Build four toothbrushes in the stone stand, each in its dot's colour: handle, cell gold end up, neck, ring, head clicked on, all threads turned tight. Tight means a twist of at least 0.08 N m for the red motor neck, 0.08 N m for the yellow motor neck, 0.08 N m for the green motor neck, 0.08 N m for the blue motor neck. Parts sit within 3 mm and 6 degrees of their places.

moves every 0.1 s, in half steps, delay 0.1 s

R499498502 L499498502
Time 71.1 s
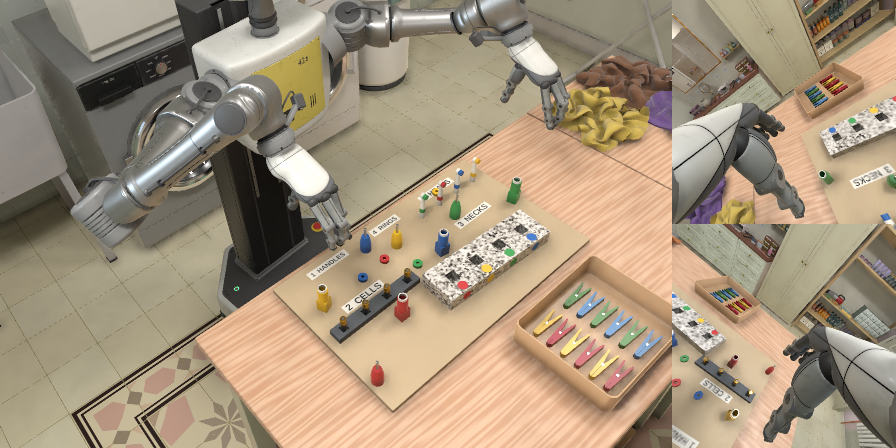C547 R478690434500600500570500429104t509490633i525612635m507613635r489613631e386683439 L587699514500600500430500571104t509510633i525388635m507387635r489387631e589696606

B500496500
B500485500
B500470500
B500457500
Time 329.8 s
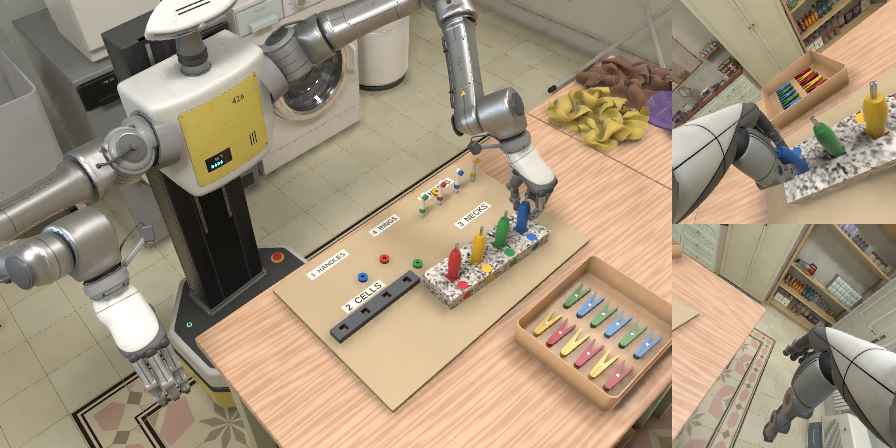C547 R416705375500600500557500418104t509490633i525612635m507613635r489613631e322682416 L585740480501600501438500579011t515469634i516432636m507451568r489454560e545657579

L503498503499570502500t500486496e521552512
L503500503499570502500t500486496e530580514
L502500504500572500500t500486496e532592502
L501498506500584500500t500486496
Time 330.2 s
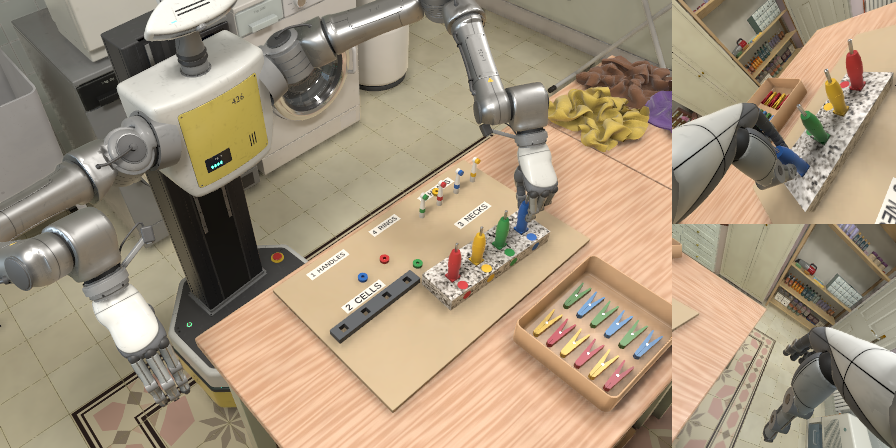C547 R416705375500600500557500418104t509490633i525612635m507613635r489613631e322683416 L586740480500600500485500599011t515469634i516432636m507451567r489453560e548665582

L499498504502596501500t500486496
L497498500500604503500t500486496i503515495
L499500502502608501500t500486496
L499500502500610500500t500486496
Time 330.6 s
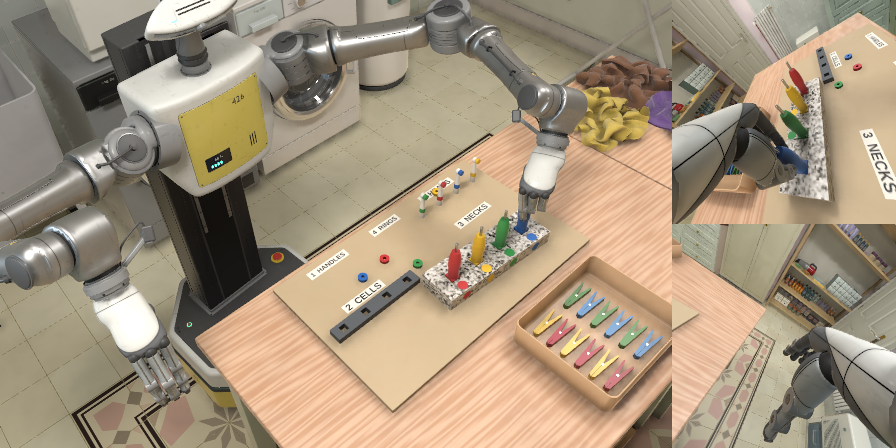C547 R416705375500600500557500418104t509490633i525612635m507613635r489613631e322682416 L586740480500600499551500586011t515469634i517432635m507451567r489453560e552680574

L497500503503604500500t500486496
L496500505504570501500t500486496
L495498503504530501500t500486496
Lt500486496
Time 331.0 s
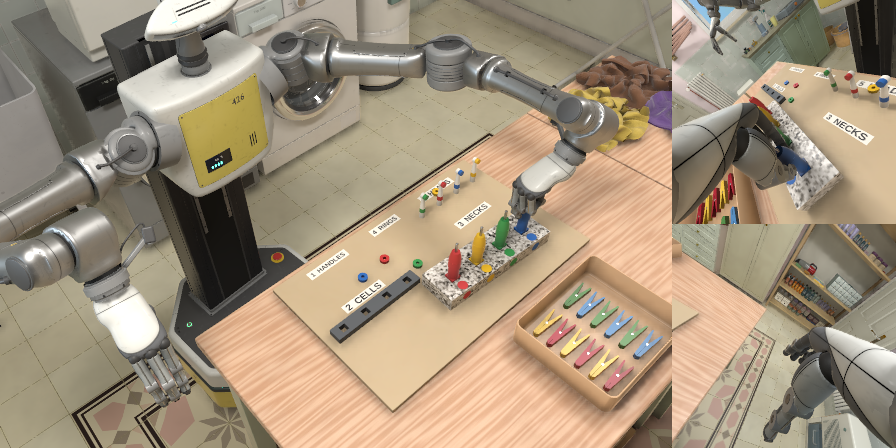C547 R416705374500600500557500418104t509490633i525612635m507613635r489613631e322682416 L586740480499600499591501542011t515469634i517432635m507451567r489453560e549688548

Lt500486496
Lt500486496
L497498503501500498500t500486496
Lt500492498i501508498
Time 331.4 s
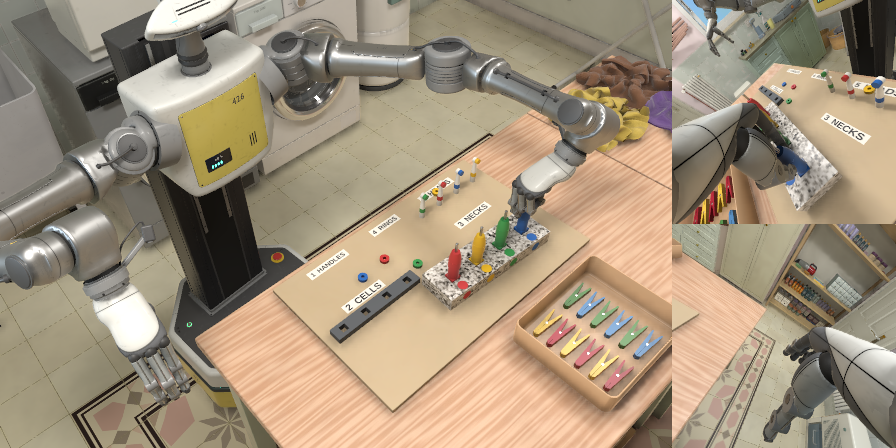C547 R416705375500600500557500418104t509490633i525612635m507613635r489613631e322682417 L586740480499600500591501542011t515469634i517432635m507451567r489453560e548688546

L497498503500498500500t500499500i500501500
L499498504500494500500t500501500i500499500
L499498504500492500500e500496503
Re504506495 L499498504498472499500t500501500i500499500e512488539
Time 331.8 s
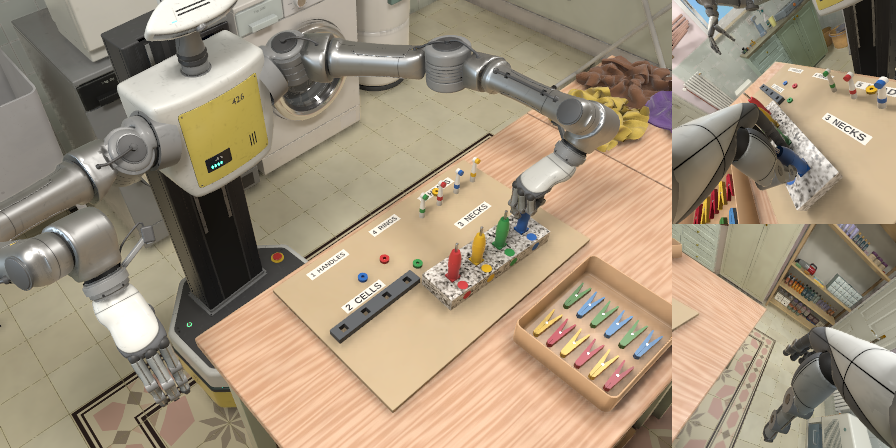C547 R416705375500600500557500418104t509490633i525612635m507613635r489613631e322682417 L586740480500600500590500544013t515471634i517430636m507451567r489453560e548688547

L499500504498434499500
L499500507500404500500t499504500i500496500
L499496507497392500500i500496500e512464631
L497496503497392500500t499502500
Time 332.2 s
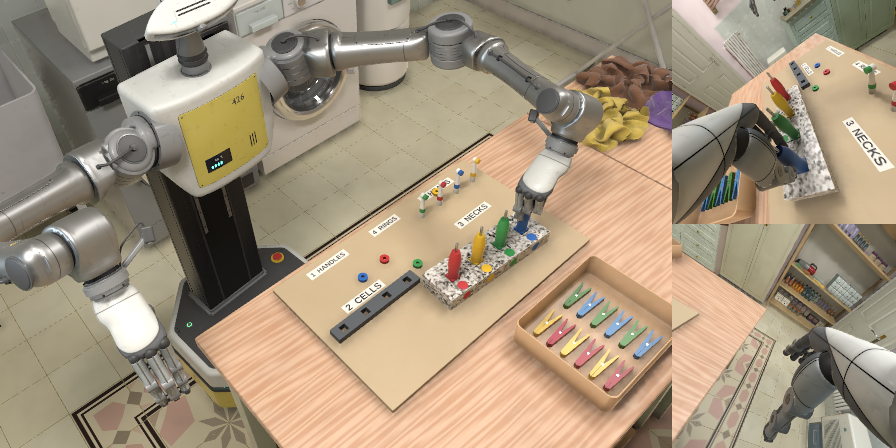C547 R416705375500600500557500418104t509490633i525612635m507613635r489613631e322682417 L586740480500600501558499581017t515473634i517427636m507451567r489453560e552684564

L497498503497398500500i500499500
L499498502498404499500e484442554
L499498502497410497500
L497498500496416499500
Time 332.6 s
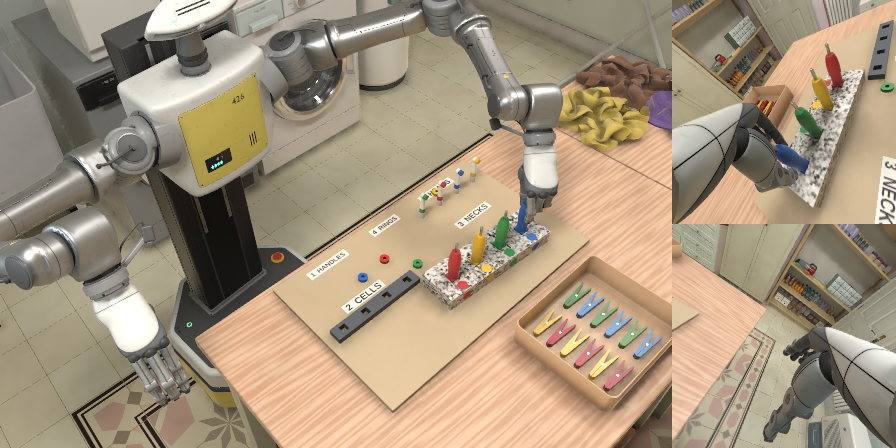C547 R416705375500600500557500418104t509490633i525612635m507613635r489613631e322683416 L586740480500600502490498600019t514474634i517426636m507451567r489453560e550673582

L496500502496418499500m500501502r500501502e494480508
L496500502498412499500e503506497
L499498502498406499500
L500498500498398499500
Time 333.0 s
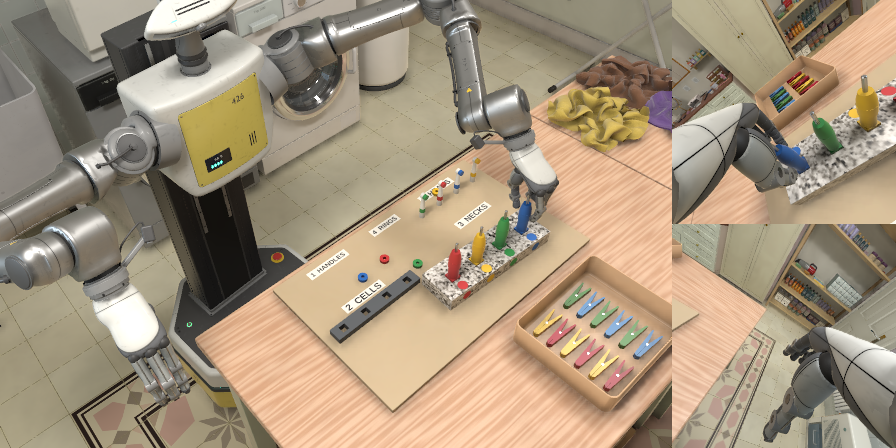C547 R416705375500600500557500418104t509490633i525612635m507613635r489613631e322683416 L586740480499600501434499575019t514474634i517426636m507452569r489454562e549668585

L499498502500394497500e501498429
L499498502501392498500i500499500m500500504r500501503
L500498503501390498500m500500506r500502505e491492394
L500498503503390500500i499499500m500500507r500501505
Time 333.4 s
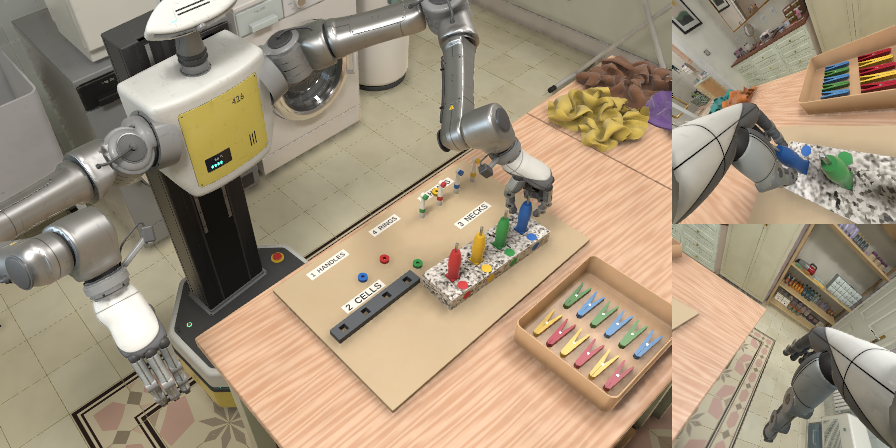C547 R416705375500600500557500418104t509490633i525612635m507613635r489613631e322683416 L586740480499600499400499510019t514474634i517425636m507453572r489455564e549668574

L499498502503390500500m499500506r500501505e479498380
L497498503503390500500r500501504e474502380
L497498503503390500500
L497500503504390501500m500500502e464524383
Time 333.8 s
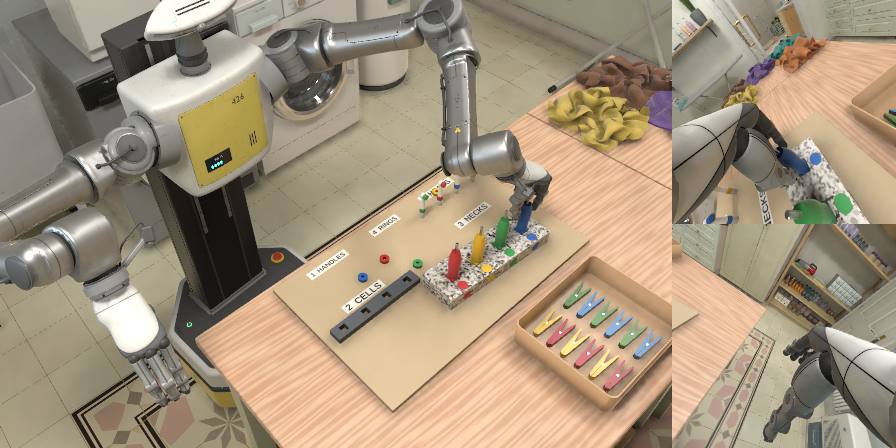C547 R416705374500600500557500418104t509490633i525612635m507613635r489613631e322682416 L586740480500600498423499437019t514474634i516424636m506453579r489457570e545667552

L496502505503390503500r500500501e452516378
L496498505503390500500e438516370
L496494502503400500500e441542382
L496494499500440500500
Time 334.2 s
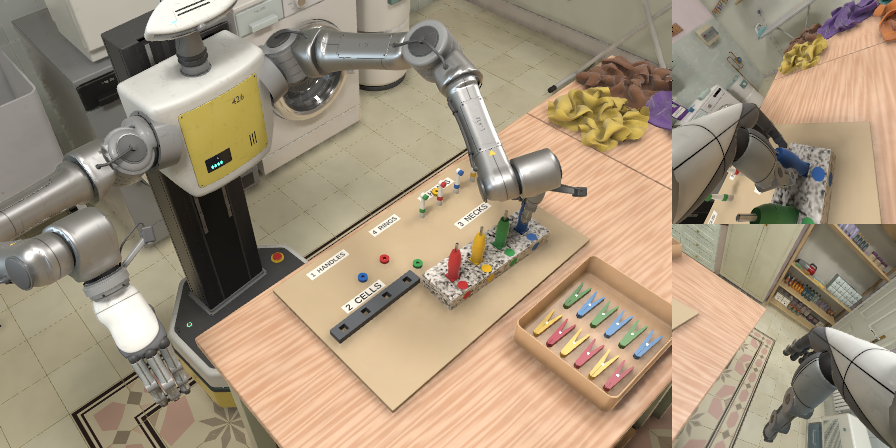C547 R416705374500600500557500418104t509490633i525612635m507613635r489613631e322682416 L586740481500600500490500400020t514474634i516424636m507453580r489457571e537670530

L496498502499478502500
hold
hold
L499500502500502500500t501497500i500503500
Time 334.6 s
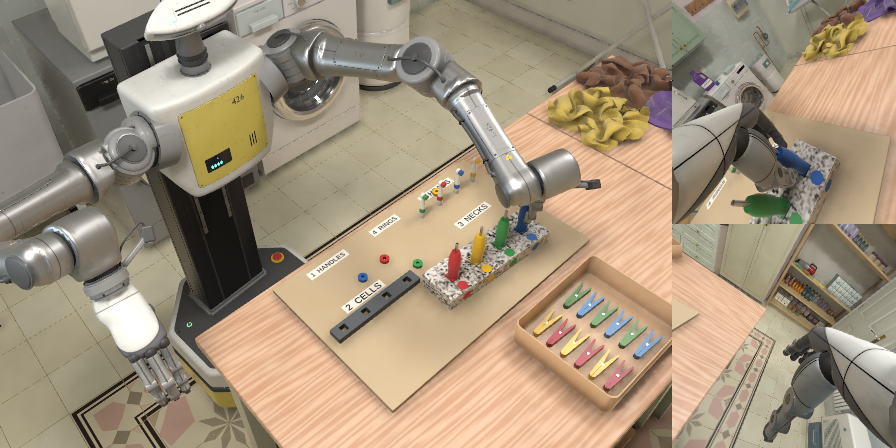C547 R416705375500600500557500418104t509490633i525612635m507613635r489613631e322682416 L586740480500600499508499400019t514474634i516424636m507453580r489457571e533674522

L499500502501504498500t501495500i500506500
L500500503500506500500t501495500i500507500
L499498504500506500500t501495500i500507500
L498498506500508500500t500501500
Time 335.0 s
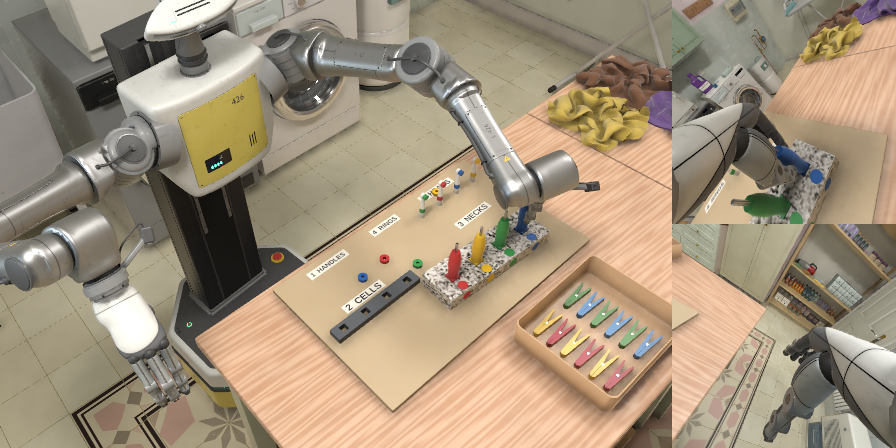C547 R416705374500600500557500418104t509490633i525612635m507613635r489613631e322682416 L586740480500600500505500400013t515470634i516429636m507453580r489457571e533673522

L499498504500518500500t500495499i500507498m500500499r500500499
L500498503500552500500t501489497i502511496m500500497r500500497
L500498503500586500500t501483495i502513495m500500496
L499498504500604500500t501484496r500500497e519438575
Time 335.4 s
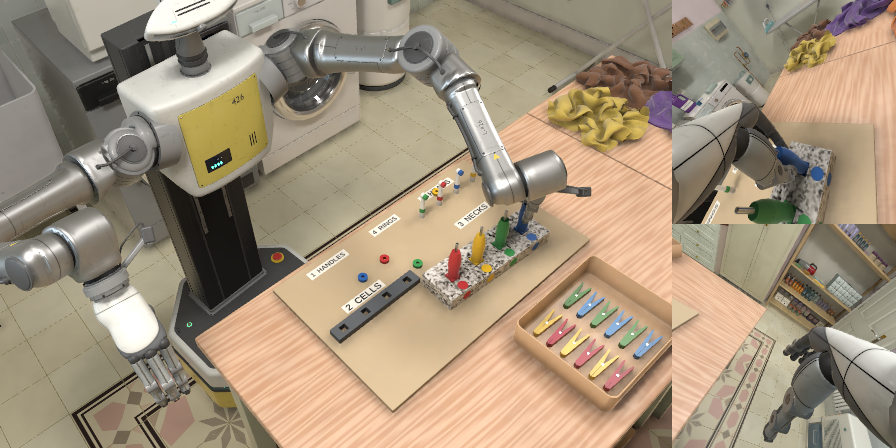C547 R416705374500600500557500418104t509490633i525612635m507613635r489613631e322682416 L586740480500600501479501402011t515470634i517432635m507453578r489457569e534669526

L499498504497608500500t501485496i502514496m500500497r500500497
L499498504497608500500t501485496m500500497r500500497e520454589
L500498503499608502500t501485496m500500497r500500497
L500498503500608500500t501485496m500500497r500499497
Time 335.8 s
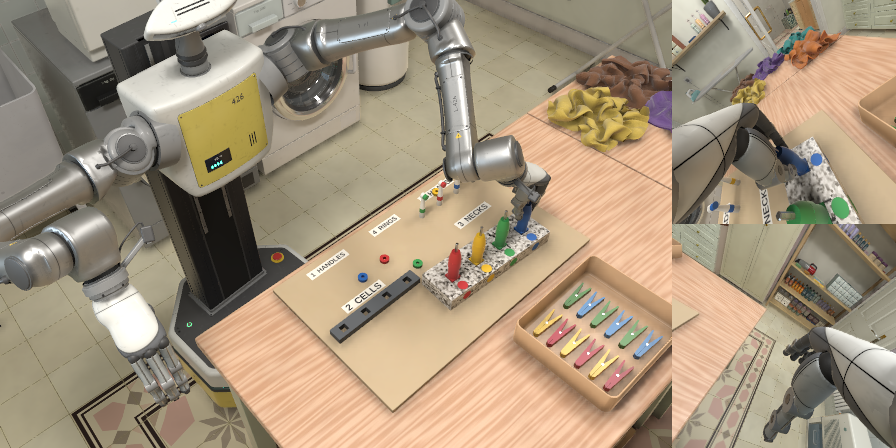C547 R416705375500600500557500418104t509490633i525612635m507613635r489613631e322682416 L586740480500600500417500445010t515469634i516432635m507453574r489457566e539657544

L500498503497608500500t501485496m500500497r500499497e525496603
L500498503497608500500t501485496m500500497r500499497
L499498504497608500500t501486496m500500497r500499498
L499498504499608502500t501486496m500500497e515516587
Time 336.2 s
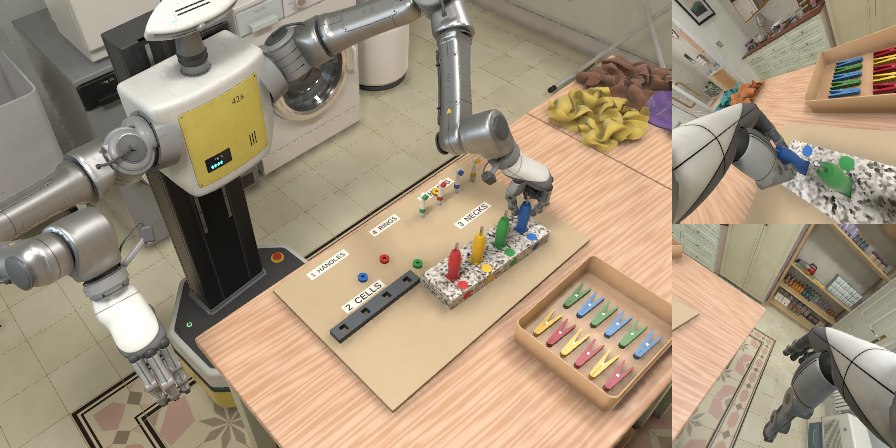C547 R416705375500600500557500418104t509490633i525612635m507613635r489613631e322683416 L586740480500600501402500519010t515469634i516431635m507452571r489455562e543655564

L502498504499606502500t501486496m500499497r500498499
L502498504497596500500t501486496
L502498504497584503500t501486496
L503498503497576503500t501486496e506516508
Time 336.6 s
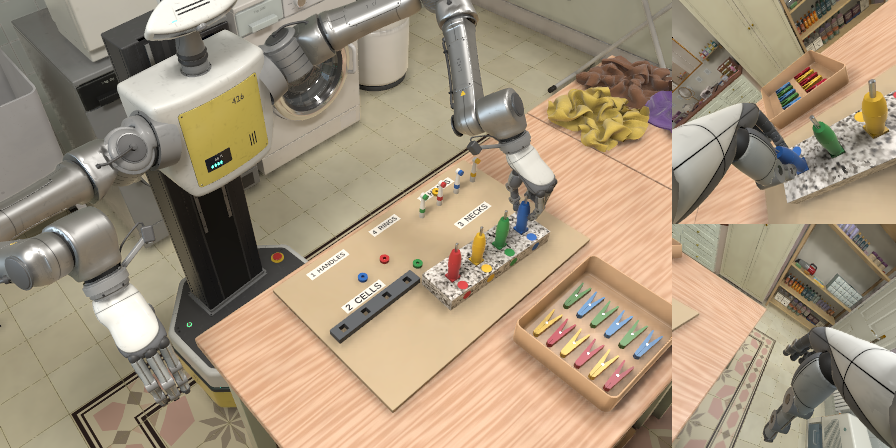C547 R416705375500600500557500418104t509490633i525612635m507613635r489613631e322682416 L585740480501600501439500579011t515468634i516431636m507451568r489453560e545658580

L504498501499572502500t501486496e518548510
L503498503500570500500t501486496e528578510
L500498503500574500500t500486496e528590500
L499498504499584502500t500486496
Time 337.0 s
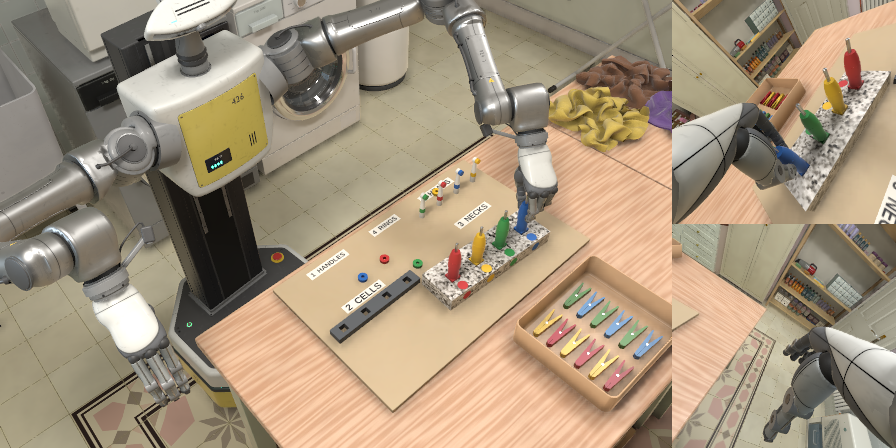C547 R416705375500600500557500418104t509490633i525612635m507613635r489613631e322683416 L586740480501600501486499599011t515468634i516431636m507451568r489453560e548666583

L499498504499596502500t500486496
L499498502502606501500t500486496
L499500502502608501500t500486496
L499500502502610501500t500486496
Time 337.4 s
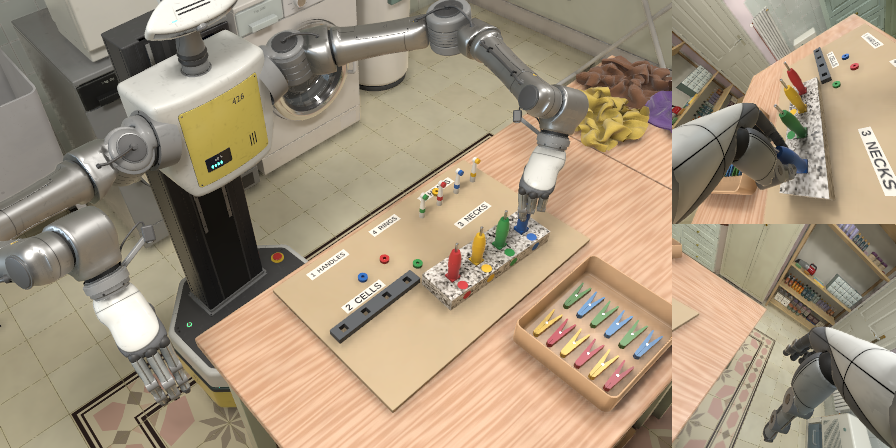C547 R416705375500600500557500418104t509490633i525612635m507613635r489613631e322683416 L586740480501600500553500585011t515469634i516431636m507451568r489453560e552681574

L497500503503602500500t500486496
L495500503503566500500t500486496
Lt500486496
Lt500486496
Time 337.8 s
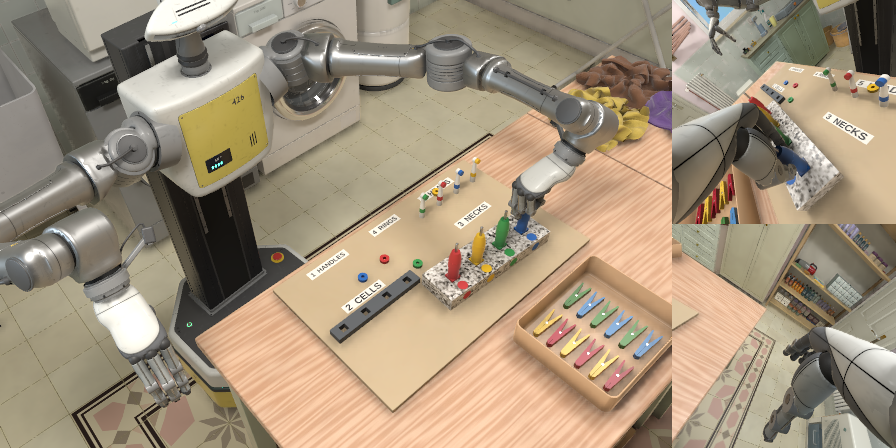C547 R416705374500600500557500418104t509490633i525612635m507613635r489613631e322682416 L586740480500600499591501542011t515469634i516431636m507451568r489453560e549688549

L498498506503500500500t500486496
Lt500486496
Lt500486496
Lt500486496
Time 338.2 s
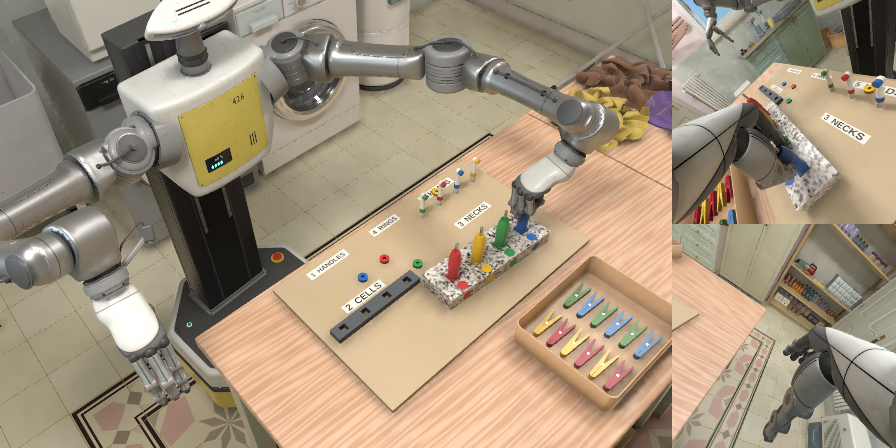C547 R416705375500600500557500418104t509490633i525612635m507613635r489613631e322682417 L586740480500600500591500542011t515469634i516431636m507451568r489453560e548688547

Lt500486496
Lt500486496
L497496503t500486496
Lt500486496
Lt500486496i503515495
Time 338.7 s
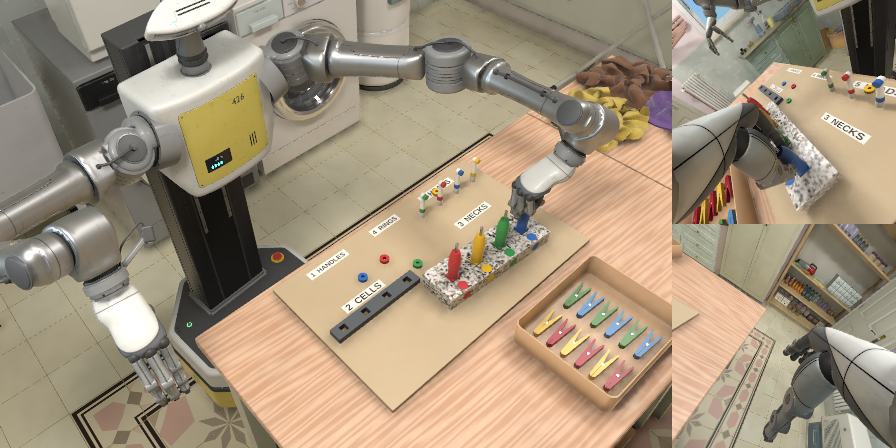C547 R416705375500600500557500418104t509490633i525612635m507613635r489613631e322682416 L586740480500600500591500542011t515469634i516431636m507451568r489453560e548688546

Lt500486496
L496498505t500486496
Lt500493498i501507498
L496498505500498500500t500499500i499500500
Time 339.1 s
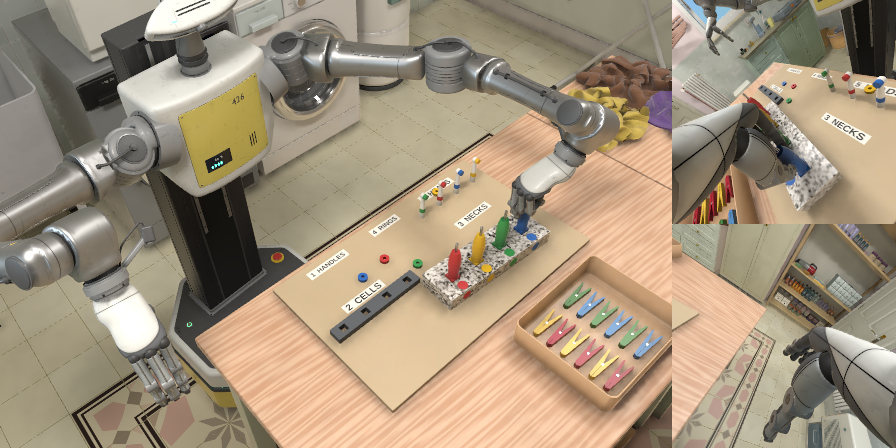C547 R416705375500600500557500418104t509490633i525612635m507613635r489613631e322682416 L586740480500600500591500542011t515469634i517432635m507451568r489453560e548688547

L497498503500494500500t500501500i499499500e498496496
L497498503500492500500i500499500e499496502
L499498504498470499500e514490540
L499500504498432499500t500501500i500499500
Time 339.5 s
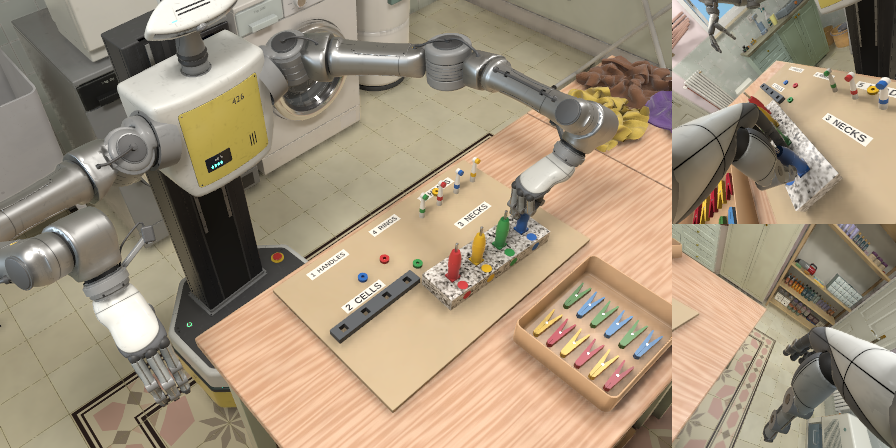C547 R416705375500600500557500418104t509490633i525612635m507613635r489613631e322682417 L585740480500600500589500545014t515471634i517430636m507451568r489453560e549687548

L499498507498402499500t500504500i500495500m500500501
L498496506497390500500t499505500i499495500m500501506r500502505
L496496505497392500500t500503500m500502508r500503507e498452604
L497498500497398500500m500502508r500503507
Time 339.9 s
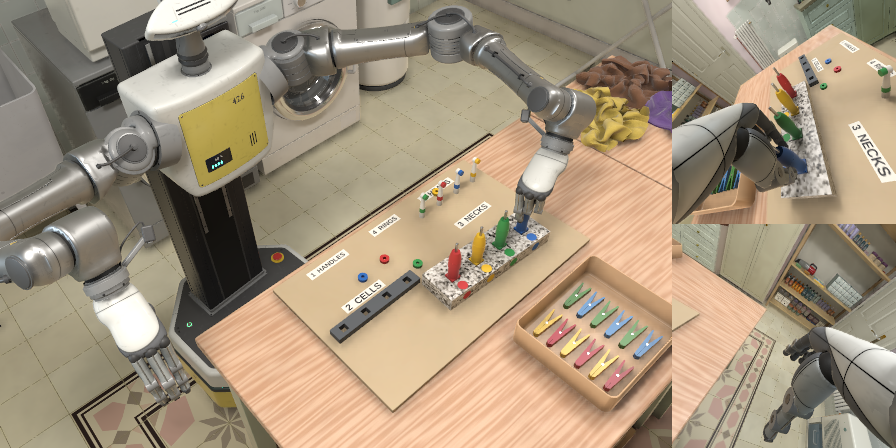C547 R416705375500600500557500418104t509490633i525612635m507613635r489613631e322682417 L586740480501600502548498588019t515474634i517426636m507452570r489454562e552682572

L497500500496404499500t500499500m500500505r500501506
L497500500496412499500m500499504
L496498502496418499500m500500502e487458513
L497498500498416499500m500500502r500500501e495484503
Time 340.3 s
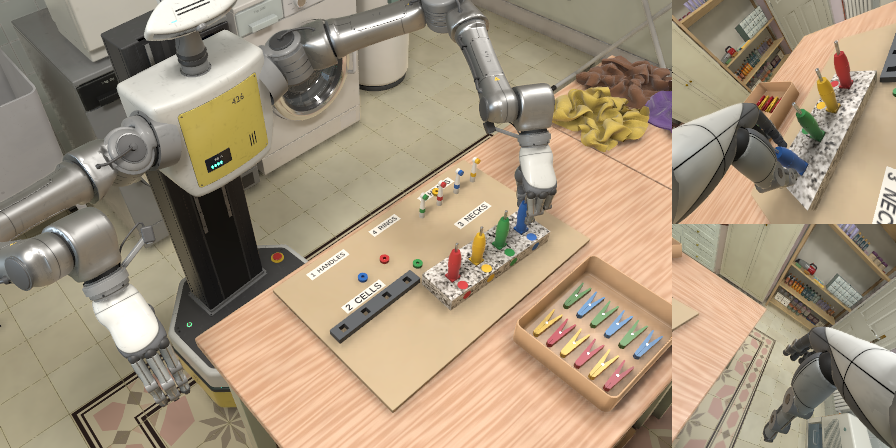C547 R416705375500600500557500418104t509490633i525612635m507613635r489613631e322683416 L585740480500600501481499598020t514474634i516424636m507453578r489457570e550671584

L497498500498412499500
L500498500498406499500
L501498498500398497500
L501498498500392497500
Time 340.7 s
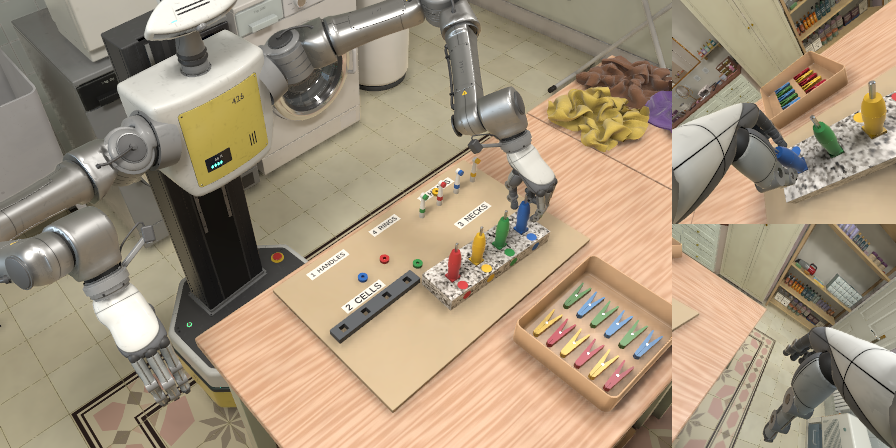C547 R416705375500600500557500418104t509490633i525612635m507613635r489613631e322683416 L585740480499600500427499568019t514474634i516424636m507453580r489457571e549669584

L501498498500390497500e497498405
L502498501501390498500
L502498501503390500500e484496386
L500498503503390500500e478498381
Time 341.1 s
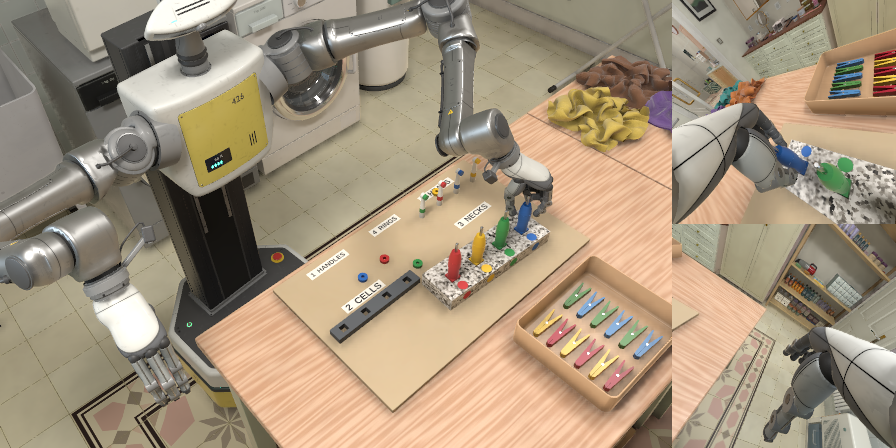C547 R416705375500600500557500418104t509490633i525612635m507613635r489613631e322682416 L586740480499600499400499498019t514474634i516424636m507453580r489457571e549669568

L500496503504390498500
L499496504504390498500e470518385
L499500504503390500500e463522387
L499500504503390500500e448514380
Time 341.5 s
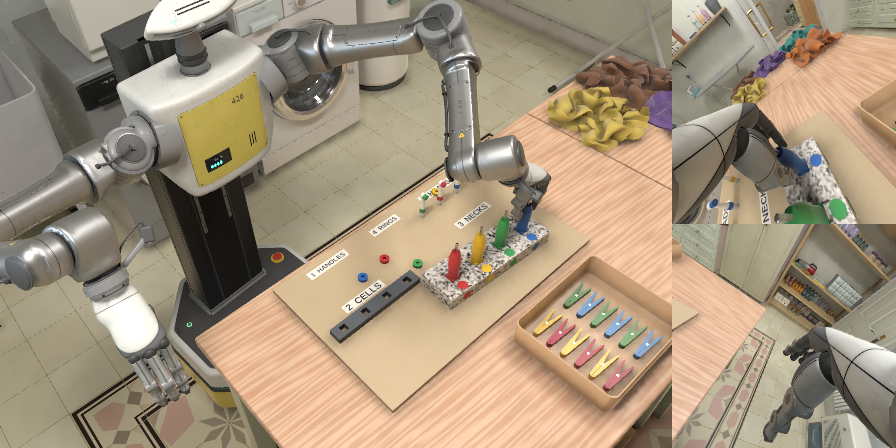C547 R416705374500600500557500418104t509490633i525612635m507613635r489613631e322682416 L586740480500600499431499428019t514474634i516424636m507453580r489457571e544670546

L498500506502390501500e437518374
L496494502500404500500
L497494500500444500500m499499501
L499500504502480501500
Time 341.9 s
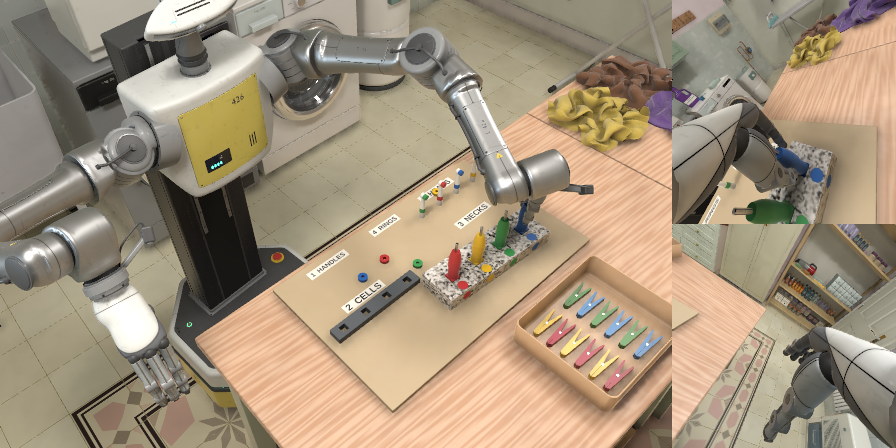C547 R416705374500600500557500418104t509490633i525612635m507613635r489613631e322683416 L586740480500600499499499400019t514474634i516424636m507453580r489457571e534673525

hold
hold
hold
hold
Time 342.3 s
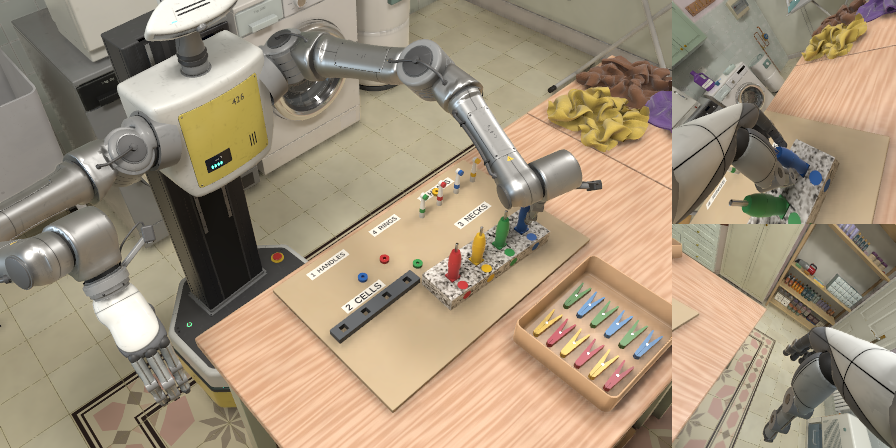C547 R416705375500600500557500418104t509490633i525612635m507613635r489613631e322682416 L586740480500600500508500400020t514474634i516424636m506453580r489457571e533676522

hold
L499498504500502500500t500498500i500504500e490502487
L499498504500504500500t501495500i500506500e489498488
L497496503498506499500i500507500e492494488
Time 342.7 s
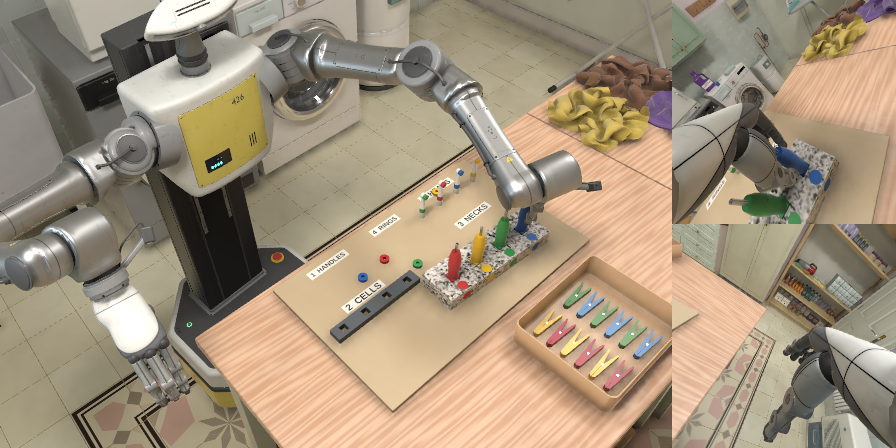C547 R416705374500600500557500418104t509490633i525612635m507613635r489613631e322682416 L586740480499600500508500400019t515474634i516424636m506453580r489457571e533675522

L499498504498506499500t500496500i500507499e492494491
L499498504500508500500t500501500e494498495
L499498504500518500500t500495499i501506499m500500499
L499498504500552500500t501489497i502510497m501500496r500500497
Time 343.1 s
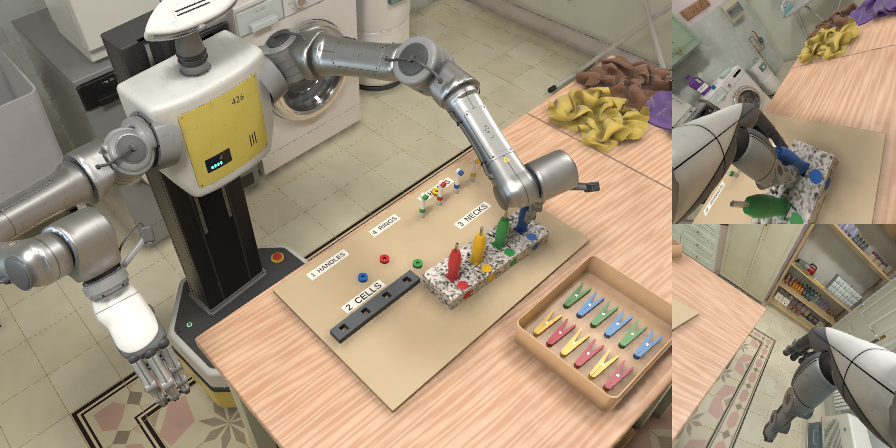C547 R416705374500600500557500418104t509490633i525612635m507613635r489613631e322682416 L586740480500600500503500400013t515471634i516430636m506453580r489457571e532672521

L500498503500586500500t501484496i502514496
L497498503500604500500t501485496m500500497r500500497
L499498502498608499500t501485496i502514496m500500497r500500497
L499498502497608500500t501486496m500500497r500500497
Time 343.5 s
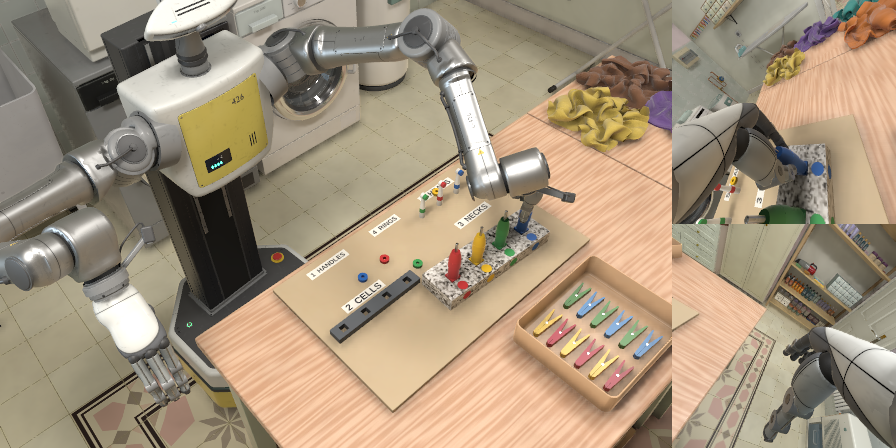C547 R416705375500600500557500418104t509490633i525612635m507613635r489613631e322682416 L586740480500600501452501412011t515469634i516432635m507452577r489457568e535661533

L499498502499608502500t501486496m500500497r500500497
L497498500499608502500t501486496m500500497r500499497
L496498502497608500500t501486496m500500497r500499497e524494600
L497498503497608500500t501486496m500500497r500499497
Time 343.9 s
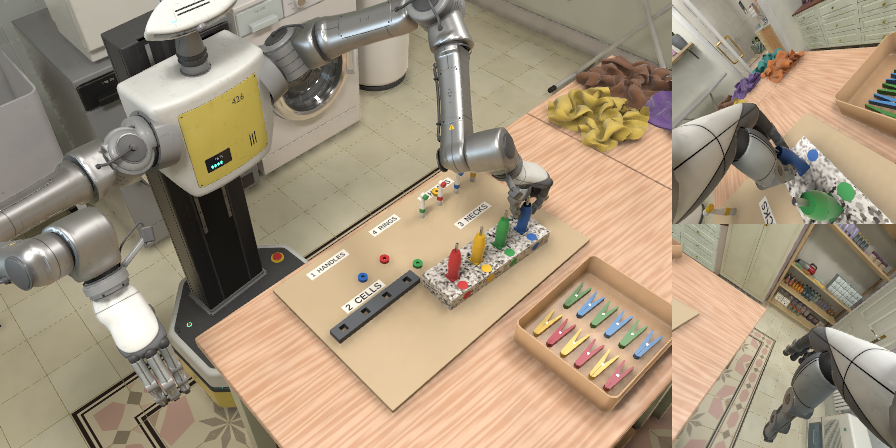C547 R416705375500600500557500418104t509490633i525612635m507613635r489613631e322682416 L586740479500600501404500471011t515469634i517432636m507452573r489456564e540655553

L497498503497608500500t501486496m500500497e520512599
L499500504499608502500t501486496m500500497r500499498
L499500504499606502500t501486496m500499497
L499498504496596502500t501487496r500498499
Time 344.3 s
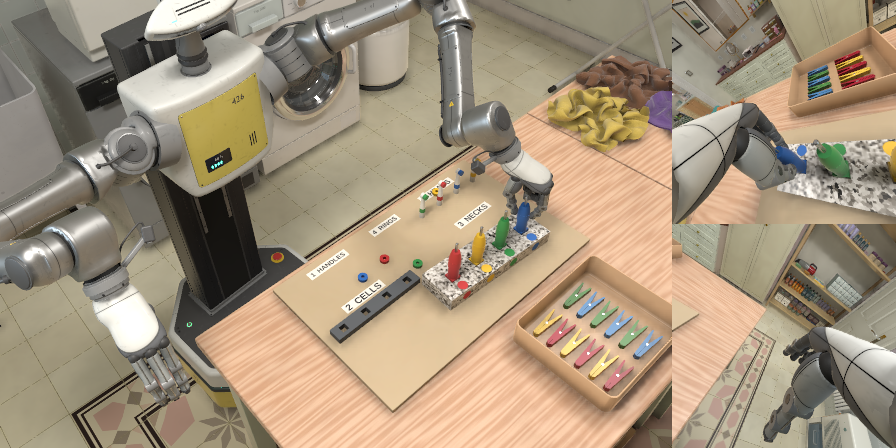C547 R416705375500600500557500418104t509490633i525612635m507613635r489613631e322682416 L585740479500600501411500546011t515469634i517431636m507452569r489455561e544656573

L499498504497584503500t501487497
L501498506499578502500t501487497
L500498503499574502500t501487497e518544510
L500500503499570502500t500490497i502513496e530578511
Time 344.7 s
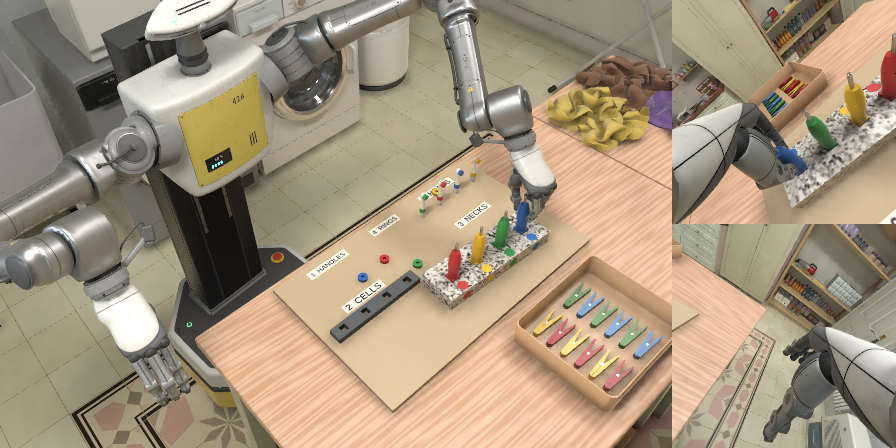C547 R416705375500600500557500418104t509490633i525612635m507613635r489613631e322683416 L585740480500600501456499590011t516468634i516431636m507451567r489453560e545658580

L501500506500572500500t500489497e532596505
L501498506500586500500t500488497i502515496e528600481
L499498504500598500500t501487496i503516495
L496500502499606502500t501488497
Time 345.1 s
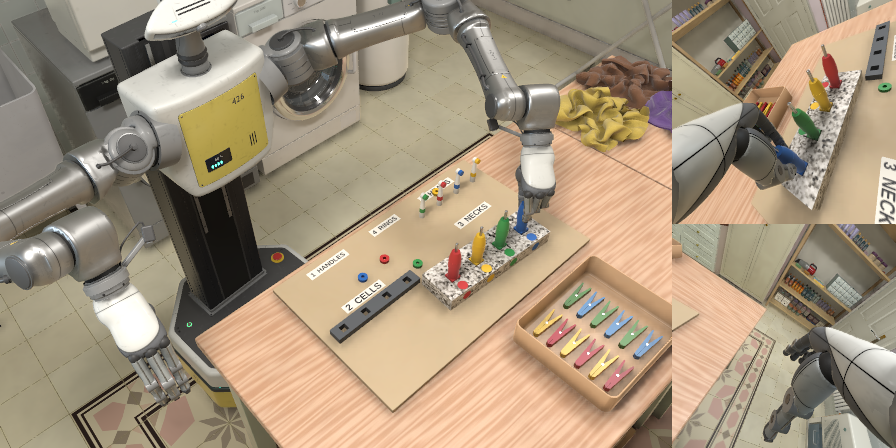C547 R416705375500600500557500418104t509490633i525612635m507613635r489613631e322683416 L585740480501600501508499600011t516468634i516431636m507451567r489453560e551675582

L495500503502610501500t500489497
L497498503502610501500t500488497
L496498505502604501500t500489497e469524335
L495498506503566500500t500489497
